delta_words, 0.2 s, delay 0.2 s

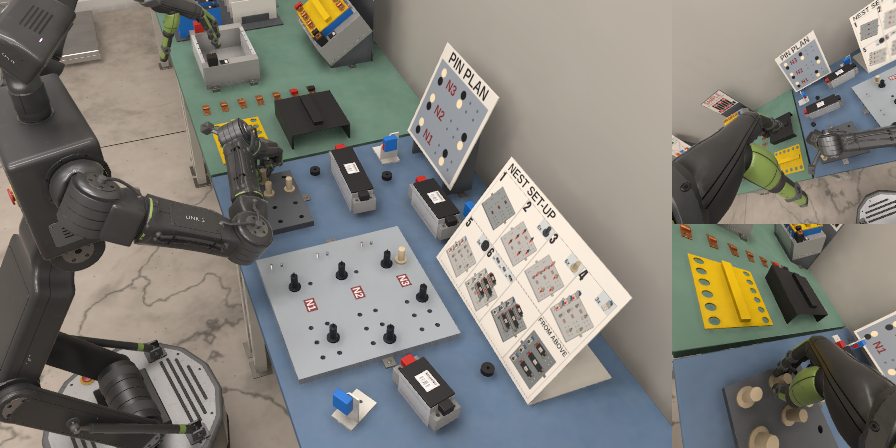R -194 1149 1405, 1 100 1, 50 -1 87, 10, tips 15 32 125, 24 54 126, 7 59 126, -10 40 66, -21 38 59. L -308 739 1319, 0 100 0, -85 0 -53, 96, tips 15 12 123, 21 -106 124, 4 -106 125, -13 -107 122, -28 -104 102. Base. Camera 1174, 0 69 73, 100 0 0

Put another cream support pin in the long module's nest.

R up 13 close 10t501509498i499499499m499495499r500500496l501500497 L right 0 tipaway 0
